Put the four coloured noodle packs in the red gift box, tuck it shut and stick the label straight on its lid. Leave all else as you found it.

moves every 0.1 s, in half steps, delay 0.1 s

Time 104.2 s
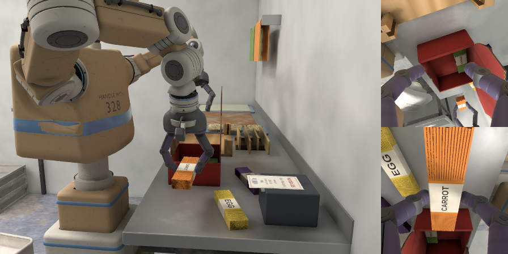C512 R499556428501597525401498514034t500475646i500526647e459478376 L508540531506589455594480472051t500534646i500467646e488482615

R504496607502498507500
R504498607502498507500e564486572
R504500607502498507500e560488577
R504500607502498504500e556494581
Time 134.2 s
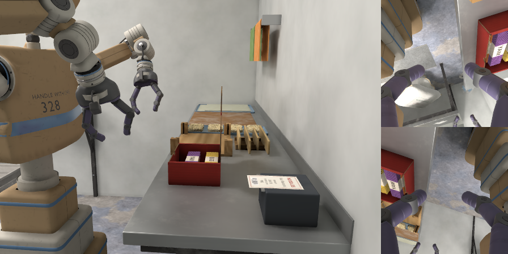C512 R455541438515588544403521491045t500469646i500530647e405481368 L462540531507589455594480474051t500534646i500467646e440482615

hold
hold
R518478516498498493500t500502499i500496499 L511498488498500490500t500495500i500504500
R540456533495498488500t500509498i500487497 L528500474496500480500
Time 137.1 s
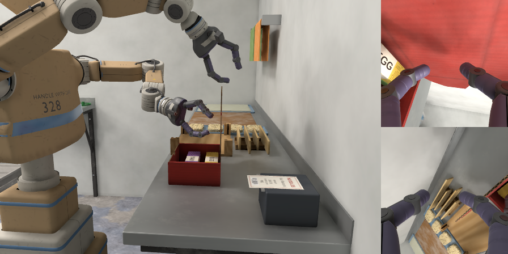C512 R531506484563572529434569471037t500473646i500527647e436468440 L514545488579524443520403486038t500528646i500473647e461509585

hold
R495498496
hold
R494506498 L503496497
R494520498498500499500 L514496496
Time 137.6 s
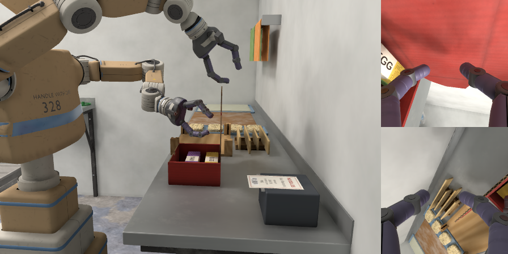C512 R531507484563572529434569471037t500473646i500527647e436468439 L514545488579524443520403486038t500528646i500473647e461509585

R495524496 L520496496
R495514496 L522496496
R490504499 L517496496
R482502500
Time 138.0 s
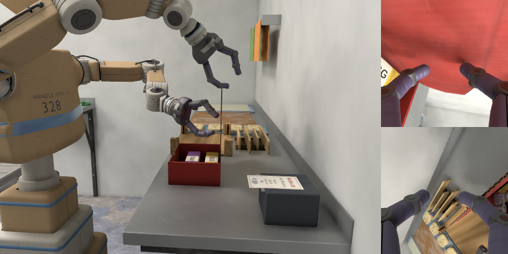C512 R530510483564572528435570470036t500473646i500525647e436468437 L519545487579524443520403486038t500528646i500473647e461509584

R476502500i500502500
R473504500
R475506502i500505500
R475508502i500507501
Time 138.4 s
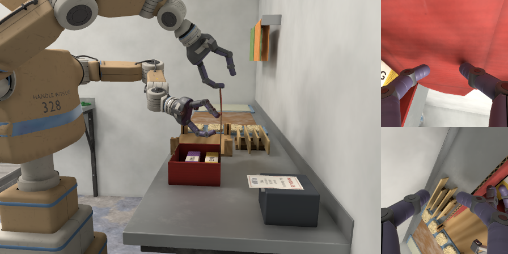C512 R526511484564572528435570470032t500473646i500522645e435466432 L519545487579524443519403486038t500527646i500473647e461509584

R476510503
R476512503i500510502
R475518502i500512503 L489500509505498504500
R476522500i500515504 L465504528508498512500
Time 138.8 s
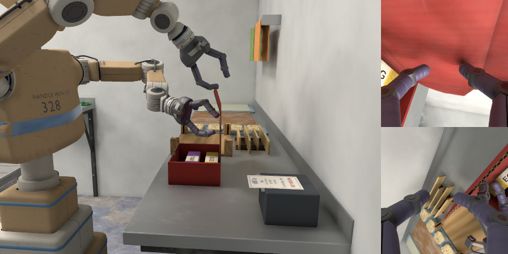C512 R521513484564571528435570470029t500473646i500518643e435465428 L518545488579525443520403485038t500527646i500473647e461509584

R477528499i500518505 L447500552514500520500t500501501
R480536498501500498500i500522505 L442494575520502526500e482448551
R484546497502500494500i500527506 L463484590522500530500e473428551
R487552494506500490500i500531507 L490472603523498531500t500499500
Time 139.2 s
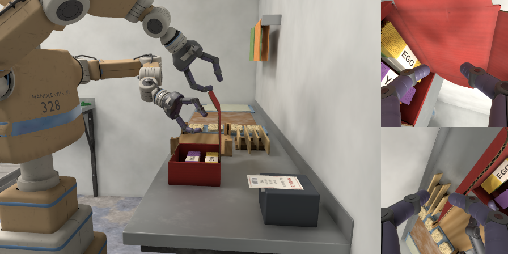C512 R517518484565570529436571471029t500473646i500519644e435466422 L507544502573544447535410474039t500528647i500473647e457500595

R486546488509500484500i500528504 L518462601523498531500
R483544485510500480500 L538454590523500531500
R488546487510500477500i500511500 L561450570522500530500
R498548485510500477500i500508501 L582452540520500526500
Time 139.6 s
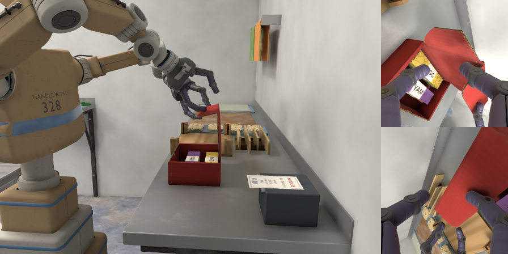C512 R515526482574559533447581476046t500473646i500536648e437472412 L515537521561566455553424462038t500527647i500473647e452488602

R507548483510500477500i500506501e515546465 L596460515517498523500
R513540485510500477500i500504501 L595476495515498519500
R511526491507500483500i500502500 L573498484511500512500
R504510495i500499500 L538526481506500505500
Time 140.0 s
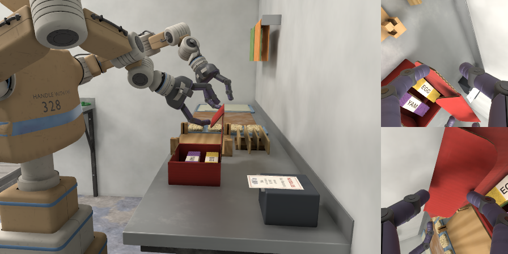C512 R517534480582545536459589482049t500473646i500538649e439480406 L534533522550578463563438454038t500527647i500473647e456482583

R493482505498500506500i500493499 L512534486
R484452512490500520500i500490498 L500518494
R485432511485500529500i500491498
R497418500484500534500i500494499
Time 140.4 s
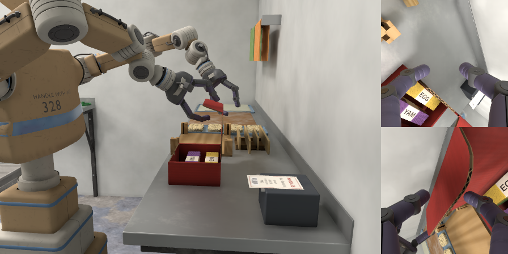C512 R515527481576556534449583476040t500473646i500530647e437472411 L536537520550579464564438454038t500527647i500473647e458484580

R501434472488500532500
R496466429490500523500
R492496397494500516500i500498500e478494449
R494510386495500512500
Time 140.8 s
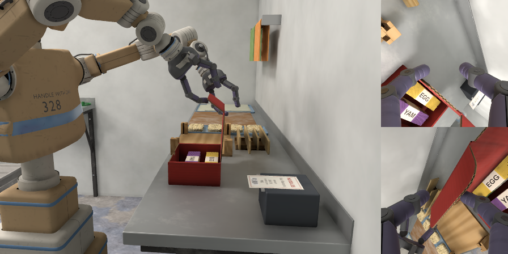C512 R515520469564571529435570471038t500473646i500528647e432466408 L536538520550579464564438454038t500527647i500473647e458484580

R510516394495500512500 L496498499
R532526406494500510500
R549540423495500509500
R555550444496502507500
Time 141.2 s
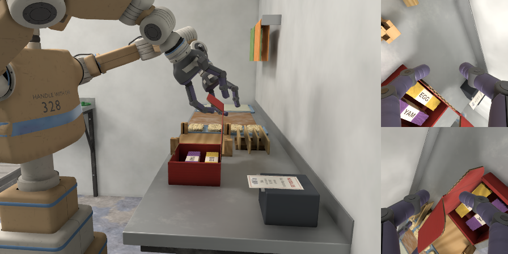C512 R521526448558577527430564468037t500473646i500527647e432470401 L536538520550579464564438454038t500527647i500473647e458484580

R543556469498502506500
R522556496
R506540508498500499500
R499518507498500499500
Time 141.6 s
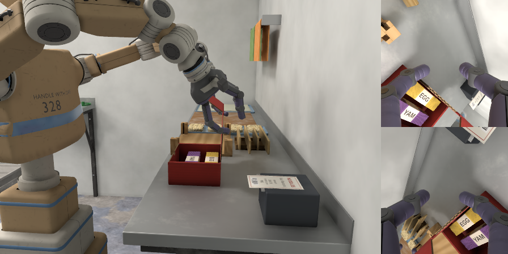C512 R528537445556579525428562468037t500473646i500527647e437477404 L536538520550579464564438454038t500527647i500473647e458484580

R496502502
hold
hold
hold
hold
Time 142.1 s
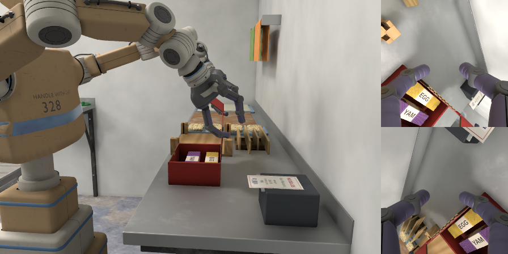C512 R528538445556579525428562468037t500473646i500527647e437477404 L536538520550579464564438454038t500527647i500473647e458484580

R499496504
R499494504
hold
hold
hold
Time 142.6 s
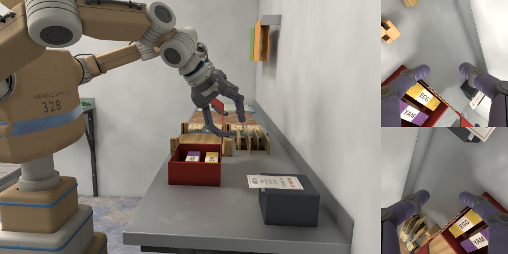C512 R528538446556579525428562468037t500473646i500527647e437477405 L536538520550579464564438454038t500527647i500473647e458484580

R496498510 L494498492
R495500517 L492498482
R492500515 L491498486
R491498508 L488496495
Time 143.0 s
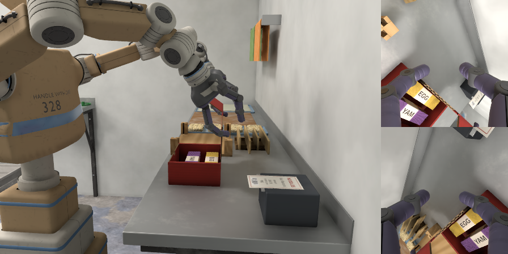C512 R528538448556579525428562468037t500473646i500527647e438477406 L535538518550579464564438454039t500527647i500473647e458484579

R486496507 L483496495
R479496508 L477496493
R475496513 L474496490
R475496516i500499500 L474496490i500502500
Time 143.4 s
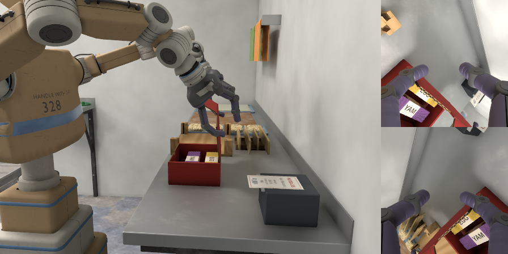C512 R524538449557579525428562467039t500473646i500528647e436476404 L531538517550579464563438454040t500527647i500471647e458484581

R478498516 L475496489i500503500
R477498517 L474496487
R478496518 L474496485i500505499
R480496520i500496499 L476496484i500506499
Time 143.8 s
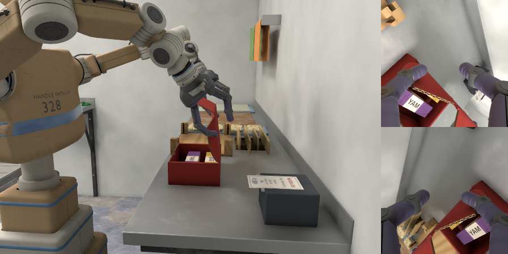C512 R520538452556579525429562467040t500473646i500530647e435475402 L527538515550579464563438453041t500527647i500470647e457483583

Ri500495499 L485496490i500506499
R493496508 L493496496499498502500i500506499
hold
Ri500496500
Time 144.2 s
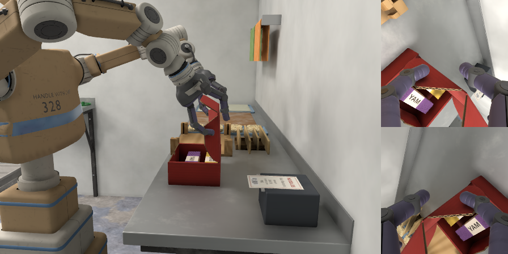C512 R519538453556579525428562467038t500473646i500527646e435475402 L525538514550579464564439454038t500527647i500473646e457483583

hold
R498498506 L497494495
R498498517 L495494482
R499496531 L491496468
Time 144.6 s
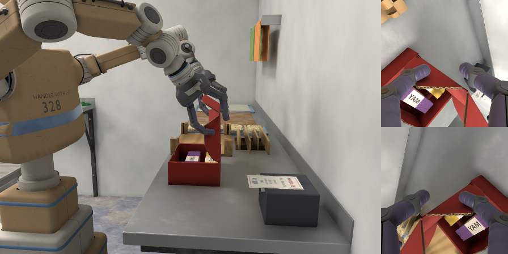C512 R519538454556579525428562467036t500473646i500526647e435475403 L525538513550579464564439454037t500527647i500474646e457483581

R494498537 L486498464
R488502535i500499499 L481500470i500502500
R479504527e502496513 L473502479
R470506522 L466504484t500500499i500501500
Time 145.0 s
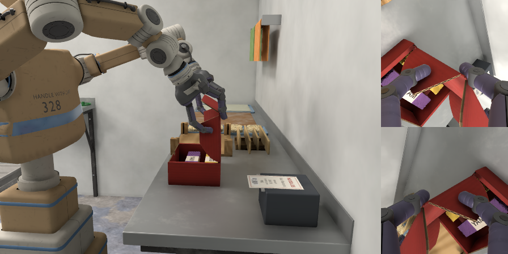C512 R517539461556579525428562468036t500473646i500526646e436474407 L522538507550579464564439454037t500527647i500474646e458483578

R466510515i500499500 L463510491e499500507
R462514509 L463514497
R462516507502500501500i500499500 L463516502
R463518505 L463518502i500500501
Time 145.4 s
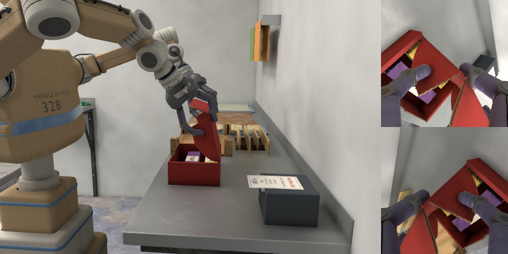C512 R510542462557579525428562468036t500472646i500525646e435474404 L515542507550579464564438454037t500528646i500475646e457483581

R465520506i500501501 L463518502
R465520506 L465520504i500499500
R468522506 L468522503t500500501
R469524505 L469524502
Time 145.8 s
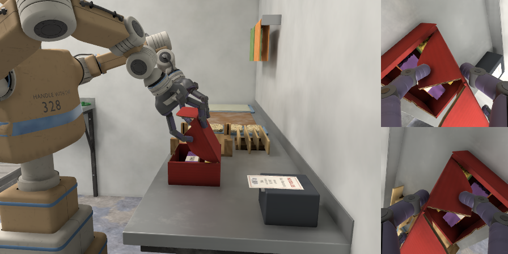C512 R504546463556579525428562468038t500472646i500527647e435475402 L508546507550579464564438454039t500528646i500473647e458485584

R472526502 L472526502
R475528502 L475528502t500498500
R476530503 L477530501
R480528504 L480526501
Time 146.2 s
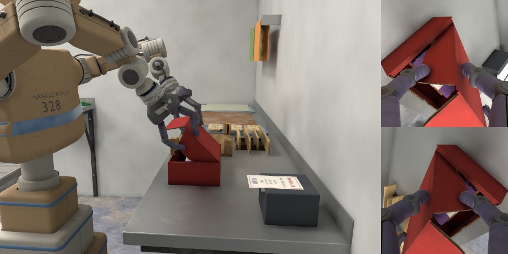C512 R499553464556579525428562468039t500471646i500527647e436478401 L503553508550579464564438454040t500529647i500472647e458488585

R487518502t500502500 L487516502
Ri500499499 L493506502t500498499
Lt500497499
hold
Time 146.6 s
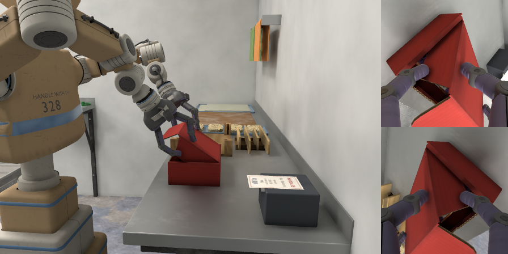C512 R497555464556579525428562468039t500472646i500528647e436479400 L502555508550579464564438454040t500528646i500472647e459490585

Rt500502500i500498499 L497498500i500502500
R496506502 L494506500t500497499
R493510502 L493512499
R489500498500500497500i500497500 L494508500500504500500
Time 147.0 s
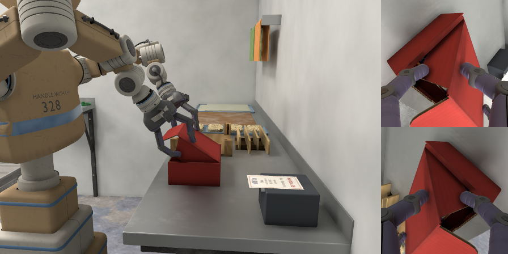C512 R497557464556579525428562468039t500472646i500528646e437480400 L501556508550579464564438454039t500527646i500472647e459491585

R485484492502500494500t500502500 L497502503500510500500i500503499
R475464486506500490500 L500498506502520501500
R464450484508500485500t500500499e466478462 L503498508502532501500i500504499
R456450496506500487500t500499500i500501500 L505498510502538501500
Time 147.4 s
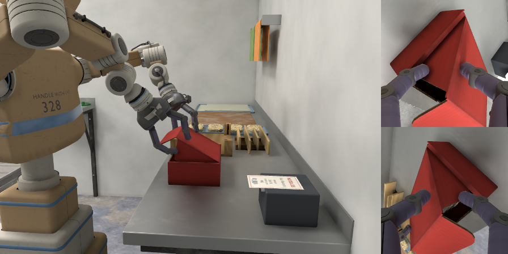C512 R492550461562573528433568470035t500474646i500526647e432477394 L502557509544579458557439445039t500528646i500473647e458492590

R453456517502500491500 L506496511502542501500
R463470539 L508496512503544503500i500500501
R475484553500500500500 L506498511502542501500i500498501
R491498559 L505498510502536501500i500498500
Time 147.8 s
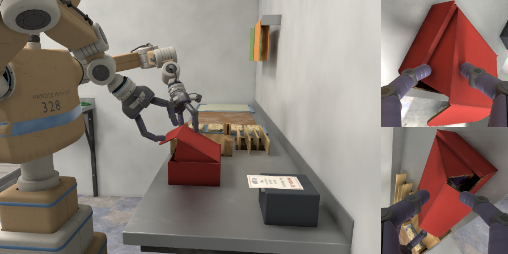C512 R485544468565571529436571471037t500473646i500527647e431470400 L503557510528581448538441429037t500528646i500474647e457494595

R504506559 L505496507502528501500t500497500
R509512548 L500496503500516500500
R510516531 L497498500500506500500
R511518518e516514522
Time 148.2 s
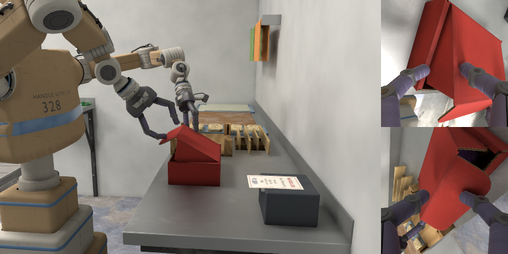C512 R486547478564571529435570471037t500473646i500527646e436471410 L504556511520581445528441424038t500528646i500473646e457494594

R511520512
R513518506
R514518502
R517516499
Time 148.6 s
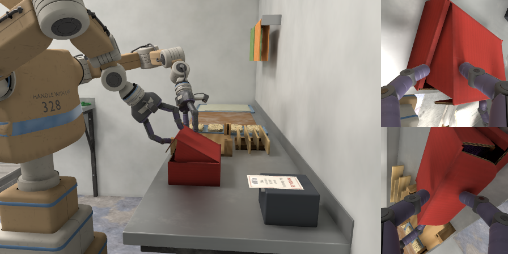C512 R489551480564571529435570471037t500473646i500527646e438474412 L503557511520581445528441424038t500527646i500473646e457494594

R518512497
R513506498
Ri500501501
hold
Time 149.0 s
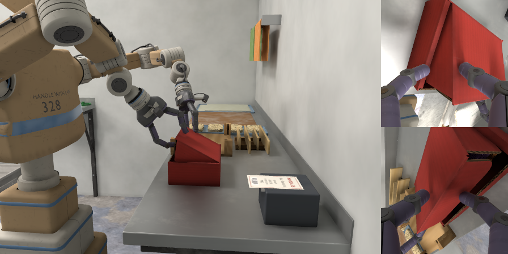C512 R492553480564571529435570471037t500473646i500527646e439476412 L503557511520581445528441424037t500527646i500473646e457494594

Lt500499499
R497500500
R497506500 L497502500
R497512500 L494508500
R497514500i500499500 L493512502
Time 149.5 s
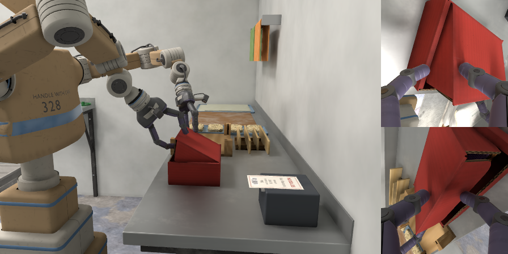C512 R492555480564571529435571471038t500473646i500528647e440477412 L503557511520581445528441424038t500527645i500473646e457494595

R497512500 L492512501t500499500
R497512500 L492512501t500499500
R497510500 L492512501
R497506500i500497499 L493508499
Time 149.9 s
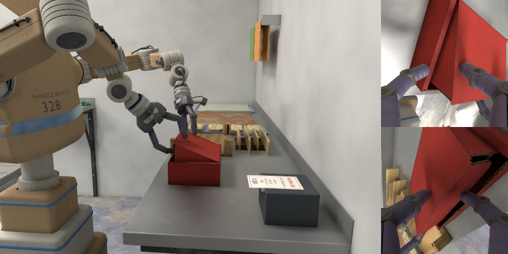C512 R492558480564571529435571471040t500473646i500529647e441480413 L502560512521581445528441424039t500528646i500473646e457496596

R496498499 Lt500498500
R479488487i500496499
R463478470501502498500i500496499 L496502499
R459476440504504495500 L493512499
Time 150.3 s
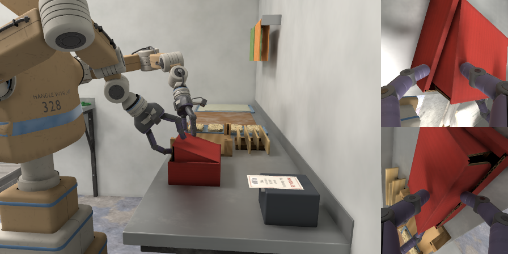C512 R488556477565570529436571472037t500473646i500526646e439478410 L502561512520581445528441424039t500528646i500473646e457496596

R466478417507504492500i500499500e462496413 L490524499e503508497
R478482401508504491500i500501500 L490528499t500498500
R491486399508506491500 L491526498
R514494403509506489500 L493526499
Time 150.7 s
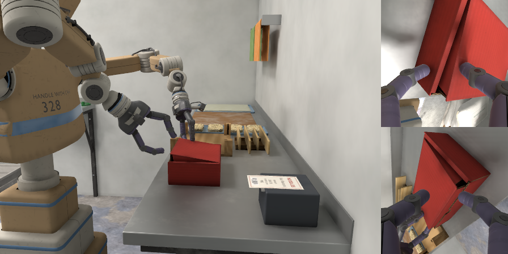C512 R484553458570565530439576478036t500473646i500526646e429480388 L500566512521581445528441424038t500528646i500473646e457498596

R538500411510508485500 L494522500
R559508418510508485500 L497514500
R572512425510508485500e460568449 L497506500
R576512431510508485500e471552469 L497494500
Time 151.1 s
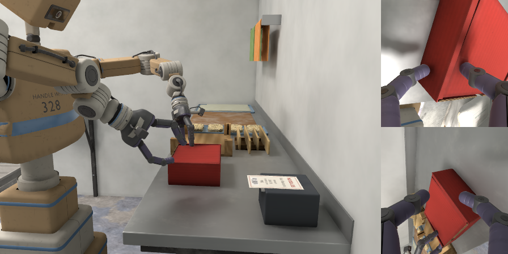C512 R496554440577555531446583487037t500473646i500527646e417495371 L500569512521581445528441424038t500528646i500473646e457500596

R578512433510508485500e485548481 L497482500t500498500
R578512433510506485500e494544489 L501458498500498500500
R579512434512506484500e504536498 L511434494498492499500t500500501
R578516438512506486500 L537430482493476496500t500501500
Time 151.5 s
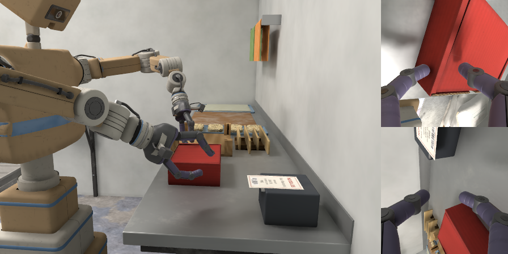C512 R513557425584545530454589497037t500473646i500527646e415504368 L501562511522581445530441425037t500526646i500473646e456496596

R576518447511506488500 L562434469490462494500
R566524470506504490500 L566446467488458492500
R552528492504502493500 L554458473490464494500t500501500
R527516508 L529476485493480496500
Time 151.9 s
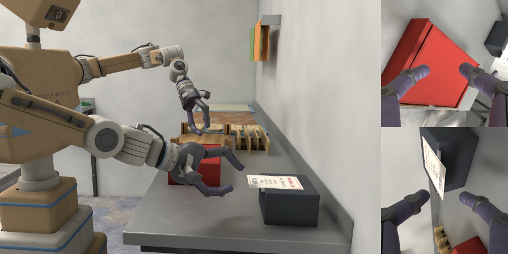C512 R527563417588538530460591503037t500473646i500527646e421510372 L514551505540575448546434440038t500527646i500473646e458493589

R508502509 L508488497497492497500
hold
hold
hold
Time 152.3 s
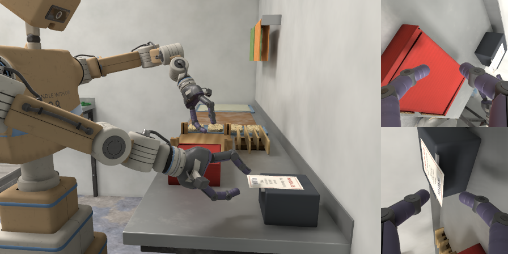C512 R528563418588537530460592503037t500473646i500527646e422511373 L516549504542574448547433443038t500528646i500473646e459493588

hold
R500498503 L499498504
hold
hold
hold
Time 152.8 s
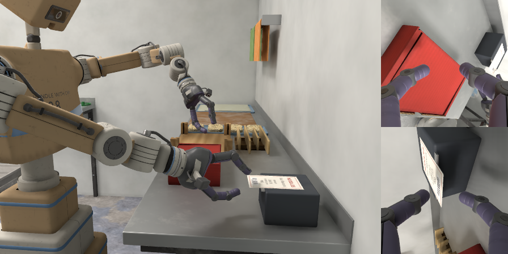C512 R529564418588537530460592503037t500473646i500527646e422511373 L516549504542574448547433443038t500528646i500473646e458493588

R512498508t500506500i500496500
R526500513500502500500
R531500514t500506500i500496501
R526498513t500506500i500496500
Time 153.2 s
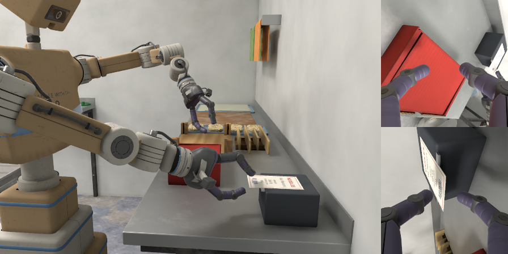C512 R533564420588538529460592503028t500478646i500523646e426512376 L516549504542574448547433443038t500528646i500473646e458493588

R515498508t500506500i500495500
R503496505t500506500i500494500
Rt500506500i500495500
Rt500506500i500495500
